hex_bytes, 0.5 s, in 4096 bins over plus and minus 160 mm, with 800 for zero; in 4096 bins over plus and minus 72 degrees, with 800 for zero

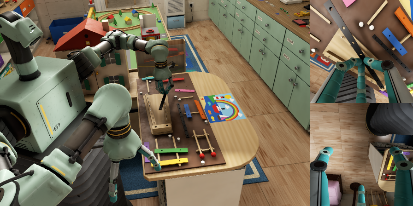R -116 565 465, 0 100 0, 35 0 93, 142, tips 0 -82 147, 71 41 147, -71 41 147. L -11 757 1136, 2 100 0, 98 -2 -22, 2, tips 0 15 146, 6 -3 146, -4 -3 146. Base. Camera 863, -4 59 81, 100 7 0

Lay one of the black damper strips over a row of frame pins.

8008008008008008000008008008008008008008008008006B17EB8E87F8801733EF2800800800800800800800800800800800800
